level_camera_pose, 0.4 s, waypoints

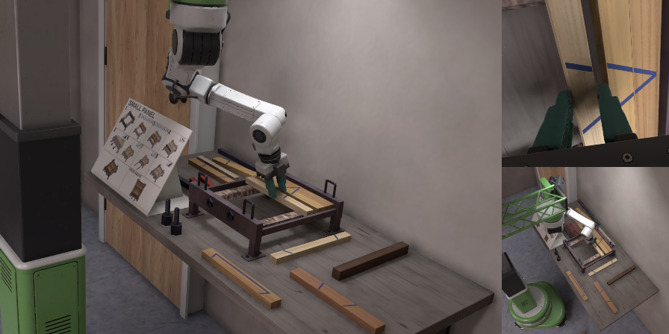R 147 739 1780, 27 94 22, 74 -34 58, 31. Base. Camera 842, 3 35 94, 100 -8 0
R537685695527594522574466558031 B500500500

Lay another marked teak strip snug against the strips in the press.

R540685698528593522574464558031
